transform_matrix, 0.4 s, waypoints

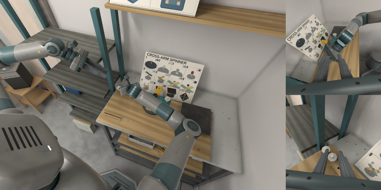R 667 201 111, 48 64 -60, 80 -60 0, 32. L 535 222 328, 37 -70 -62, -88 -47 0, 28. Camera 119 -234 851, 56 29 -77, 48 -88 2
right matrix: 0.365 0.799 0.478 0.667 0.480 -0.602 0.639 0.201 0.798 -0.004 -0.603 0.111; gripper: 0.032
left matrix: 0.290 -0.883 0.369 0.535 -0.543 -0.470 -0.696 0.222 0.788 0.001 -0.615 0.328; gripper: 0.028

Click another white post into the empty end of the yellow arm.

right matrix: 0.365 0.798 0.480 0.678 0.479 -0.603 0.638 0.214 0.798 -0.003 -0.602 0.076
left matrix: 0.291 -0.883 0.369 0.535 -0.543 -0.470 -0.696 0.222 0.788 0.002 -0.616 0.328
